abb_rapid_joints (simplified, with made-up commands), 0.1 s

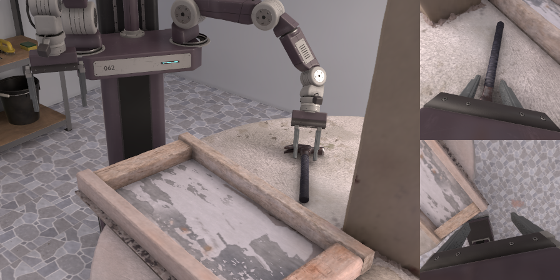R joints 13 31 84 0 65 -13, 471 -278 1019, 0 0 -100, 0 -100 0, 110. L joints 47 78 67 58 41 -122, 506 452 757, 50 -27 -82, -47 -88 0, 53. Torso joints 666. Camera 1683 -257 1560, -83 27 -49, 30 95 2
T_ROB_R: MoveAbsJ [12.6,31.5,84.0,0.0,64.5,-12.7], v10, fine, tool0;
T_ROB_R: g_MoveTo 110.0;
T_ROB_L: MoveAbsJ [46.9,78.2,66.7,57.7,40.9,-122.2], v10, fine, tool0;
T_ROB_L: g_MoveTo 52.6;
Set_torso [665.8];

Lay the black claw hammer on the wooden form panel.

T_ROB_L: MoveAbsJ [46.8,78.4,66.8,58.2,40.6,-122.7], v20, fine, tool0;
